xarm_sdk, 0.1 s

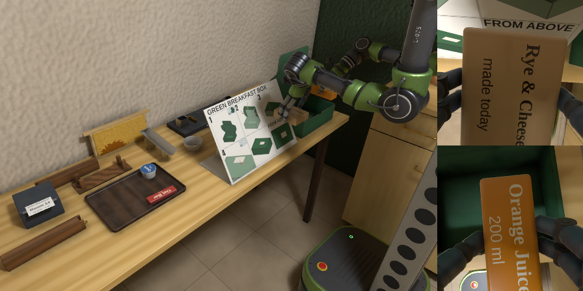R 478 -151 182, 45 0 -89, 1 -100 0, 43, tips 0 -30 145, 12 30 146, -12 30 146. L 424 169 197, 20 1 -98, 1 -100 0, 79, tips 0 48 145, 12 -48 147, -12 -48 147. Base. Camera -216 1115 794, 62 -55 -56, -66 -75 0
right.set_servo_cartesian([477.6, -151.5, 182.4, -179.9, -26.8, 0.4])
right.set_gripper_position(288)
right.move_thumb(0.0, -29.7, 145.0)
right.move_index(11.5, 30.1, 146.2)
right.move_middle(-11.5, 30.2, 146.3)
left.set_servo_cartesian([423.6, 168.8, 196.9, -179.7, -11.3, 0.5])
left.set_gripper_position(531)
left.move_thumb(0.0, 48.2, 145.1)
left.move_index(11.5, -47.6, 146.6)
left.move_middle(-11.5, -47.6, 146.6)
base.move(0.0, 0.0, 0.0)

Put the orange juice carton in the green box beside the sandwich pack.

right.set_servo_cartesian([514.7, -202.8, 170.5, -180.0, -26.7, 1.4])
right.set_gripper_position(187)
right.move_thumb(0.0, -16.4, 141.8)
right.move_index(11.5, 17.4, 143.2)
right.move_middle(-11.5, 17.9, 143.5)
left.set_servo_cartesian([437.2, 91.5, 201.1, -180.1, -11.6, 1.1])
left.set_gripper_position(430)
left.move_thumb(0.0, 32.0, 144.4)
left.move_index(11.5, -34.2, 145.8)
left.move_middle(-11.5, -34.2, 145.8)
base.move(0.1, 0.1, 0.0)
